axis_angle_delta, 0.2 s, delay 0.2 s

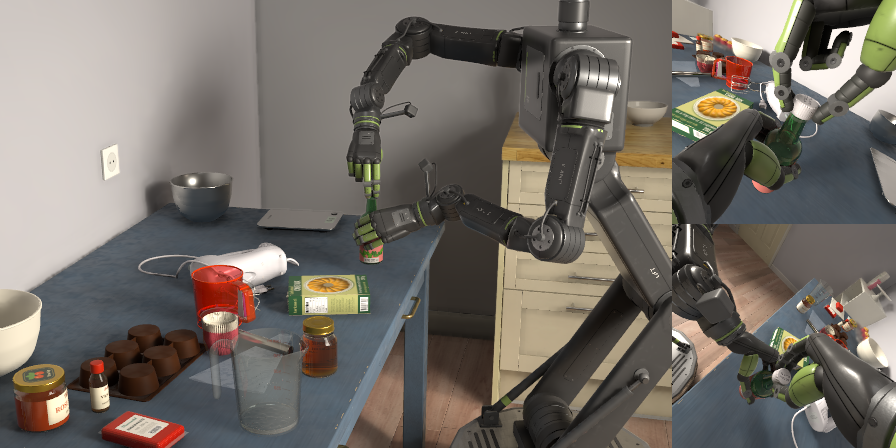R 455 -16 199, -1 -1 -100, 11 99 -1, 20, tips 14 27 124, 24 61 125, 6 62 125, -10 43 56, -22 42 51. L 469 -27 102, 52 -66 -54, -81 -58 -7, 31, tips 19 -19 124, 24 -62 125, 4 -68 126, -12 -72 122, -28 -67 109. Camera 588 2037 753, -2 -96 -29, -100 3 -1

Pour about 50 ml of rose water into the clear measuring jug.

right position: 0.0 0.1 0.0; rotation: 0.01 0.00 -1.00 14.8; gripper: 0.4; thumb: 0.3 2.2 -0.7; index: -0.2 -1.0 -0.3; middle: 0.0 -1.0 -0.5; ring: 0.0 -0.1 0.0; little: 0.0 0.0 0.0
left position: 0.0 0.1 0.2; rotation: 0.59 0.76 0.29 0.1; gripper: 1.7; thumb: 0.2 -4.5 -1.7; index: -0.3 2.3 -0.9; middle: 0.0 1.3 -0.4; ring: 0.0 0.6 -0.1; little: 0.2 0.2 0.0
